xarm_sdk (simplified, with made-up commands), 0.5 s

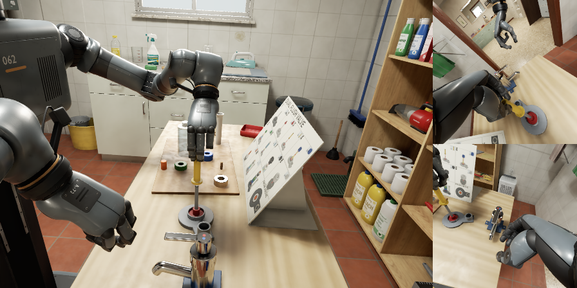R 409 -280 189, -16 36 -92, 97 -12 -21, 22, tips 17 28 124, 25 66 125, 6 66 125, -13 40 67. L 519 -14 206, 0 0 -100, -8 100 0, 9, tips 17 -34 123, 25 -59 124, 6 -60 124, -13 -42 57. Base. Camera 601 -622 520, -5 91 -42, 100 8 5
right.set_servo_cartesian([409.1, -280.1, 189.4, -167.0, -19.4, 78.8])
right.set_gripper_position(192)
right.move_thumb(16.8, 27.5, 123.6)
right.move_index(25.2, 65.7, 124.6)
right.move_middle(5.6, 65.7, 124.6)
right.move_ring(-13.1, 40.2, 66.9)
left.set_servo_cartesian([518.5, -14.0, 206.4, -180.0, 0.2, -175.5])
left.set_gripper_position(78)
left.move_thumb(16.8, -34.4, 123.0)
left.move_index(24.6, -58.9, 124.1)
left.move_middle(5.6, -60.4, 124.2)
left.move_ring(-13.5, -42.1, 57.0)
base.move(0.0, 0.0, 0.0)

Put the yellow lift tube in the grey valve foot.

right.set_servo_cartesian([409.1, -280.0, 189.4, -167.0, -19.4, 78.8])
right.set_gripper_position(193)
right.move_thumb(16.8, 27.8, 124.0)
right.move_index(25.6, 66.6, 124.7)
right.move_middle(5.6, 66.2, 125.1)
right.move_ring(-13.3, 40.2, 67.0)
left.set_servo_cartesian([518.3, -11.3, 189.3, -179.3, 0.1, -175.5])
left.set_gripper_position(0)
left.move_thumb(18.2, -45.1, 119.8)
left.move_index(24.6, -53.2, 122.2)
left.move_middle(5.6, -54.5, 121.9)
left.move_ring(-13.2, -41.4, 57.4)
